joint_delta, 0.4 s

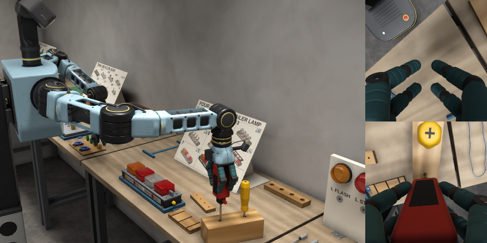R joints 82 72 -84 69 -92 86 -86, 486 -538 1060, 1 -1 -100, -13 -99 1, 33, tips 19 -26 130, 19 24 130, -19 26 130, -19 -24 130. L joints 92 62 -118 133 -107 71 132, 332 203 972, 0 0 -100, 52 85 0, 13, tips 18 14 131, 19 -15 131, -19 -14 131, -19 15 131. Torso joints 821. Base. Camera -158 -1502 1666, 44 83 -33, 88 -47 -1

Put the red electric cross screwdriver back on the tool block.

R487491445488520434498486t500510497i501485495m501484495r501515495 L501501501501502501499499t500501500i500500500m500500500r500499500 T499 B500500500
